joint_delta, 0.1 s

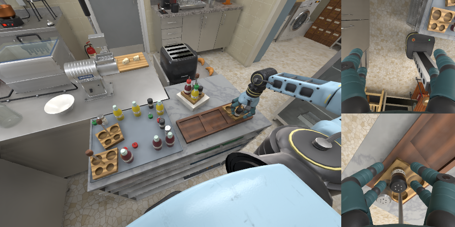R joints 82 107 -102 100 -91 70 140, 296 -570 86, 0 0 -100, 84 54 0, 43, tips 19 -31 131, 19 28 131, -19 30 131, -19 -30 131. L joints 10 120 7 116 -56 92 -64, 357 359 357, 0 0 -100, 0 -100 0, 112, tips 19 66 131, 19 -66 131, -19 -66 131, -19 66 131. Torso joints 800. Base. Head -30 52. Camera 117 -38 613, 53 -31 -79, -50 -87 0

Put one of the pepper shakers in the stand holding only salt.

R507506537522501545504521t500491500i500511500m500510500r500489500 B500500500 E500500
